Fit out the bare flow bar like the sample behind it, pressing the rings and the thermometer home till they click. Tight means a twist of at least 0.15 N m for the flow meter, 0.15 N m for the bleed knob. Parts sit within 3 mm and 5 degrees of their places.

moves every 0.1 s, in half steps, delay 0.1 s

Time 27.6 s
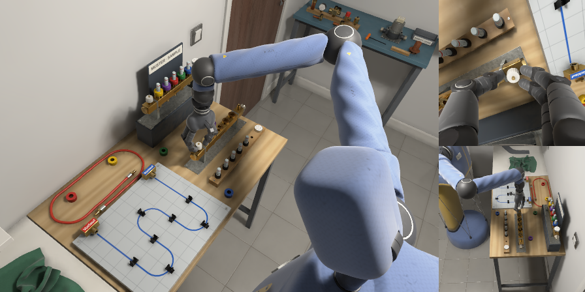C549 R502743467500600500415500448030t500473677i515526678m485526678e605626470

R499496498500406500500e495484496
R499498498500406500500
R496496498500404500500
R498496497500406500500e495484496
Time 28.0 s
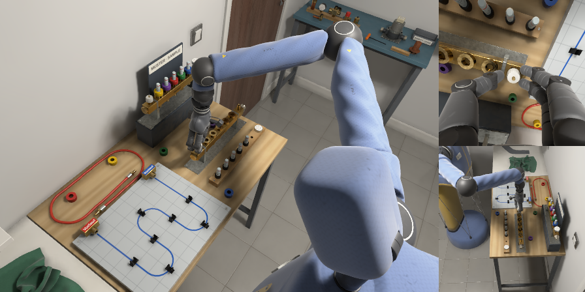C549 R502743467500600500470500405030t500473677i515526678m485526678e604622469

R498496497500406500500
R499496496500406500500
R498498497500406500500e493488497
R498498497500404500500
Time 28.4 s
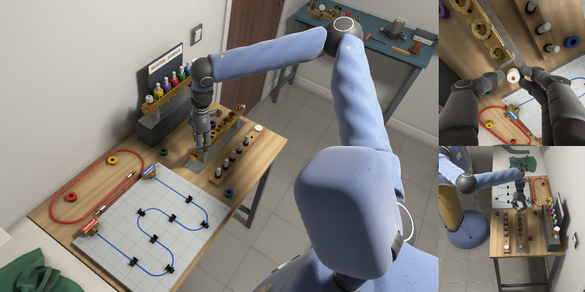C549 R501743467500600500540500408030t500473677i515526678m485526678e602619468

R498496494500404500500e492486496
R498496494500402500500
R499496496500402500500e493480493
R502496496500402500500
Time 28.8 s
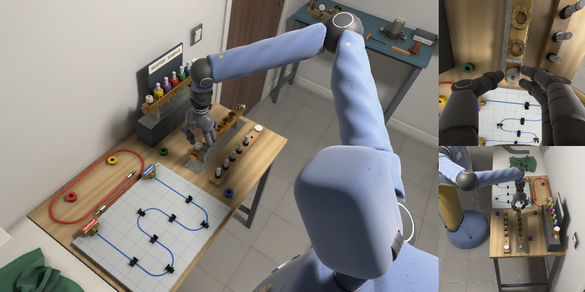C549 R500743466500600500591500459030t500473677i515526678m485526678e600615467

R499496496500402500500
R501498494500402500500e491482494
R501498494498400501500
R501494494498400501500
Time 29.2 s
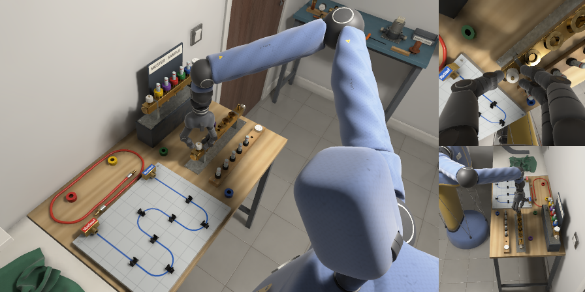C549 R501743466500600500595500531030t500473677i515526678m485526678e598610466

R502496496500402500500e490480493
R502498496500402500500
R501496494500402500500
R502496496500402500500e489480491
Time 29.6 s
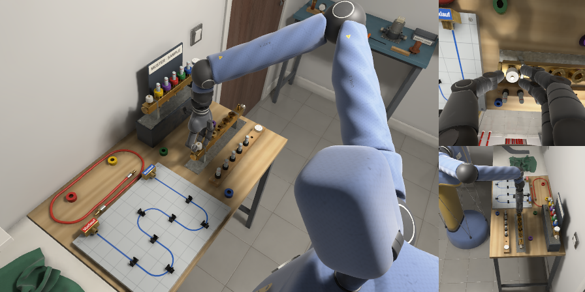C549 R501743466500600500548500588030t500473677i515526678m485526678e597605464

R503496498500428500500
R500496497500468500500
hold
R499498498500500500500
